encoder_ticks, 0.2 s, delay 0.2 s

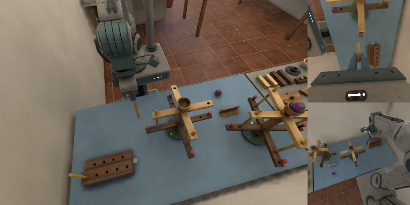R joints 28 5 25 108 -3 67 -92, 462 -36 394, 0 -1 -100, 100 0 0, 11. Torso joints 550. Base. Camera 767 -11 799, -53 9 -84, 24 97 -5
2371,2100,2332,3282,2016,2812,997,11,550,0,0,2048

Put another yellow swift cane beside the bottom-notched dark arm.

2305,2006,2384,3306,2064,2875,1098,0,550,0,0,2048
